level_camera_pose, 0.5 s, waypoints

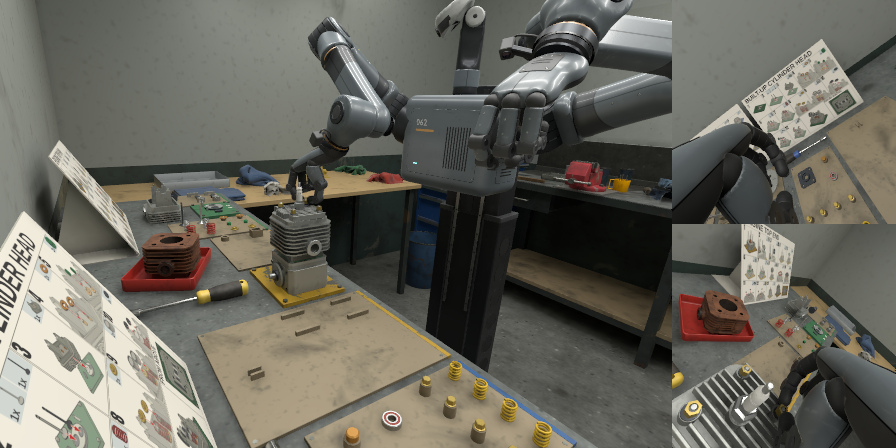R -60 203 808, -1 100 0, -72 -1 69, 0, tips 15 35 107, 25 55 108, 6 44 64, -13 41 57. L 203 61 441, 0 100 0, 77 0 64, 6, tips 17 -30 108, 25 -62 109, 6 -44 75, -13 -40 66. Base. Camera 379, 1 29 96, 100 -4 0
R485551452499600500428499569000t500500500i500500500m500500500r500500500 L551515360500600500577500564006t500500500i500500500m500500500r500500500 B500500500

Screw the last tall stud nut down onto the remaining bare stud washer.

R485551452499600501454499589000t503508497i499493496m500500499r500501499 L551515360500600500576500565007t500499499i500501500m500501500r500500499
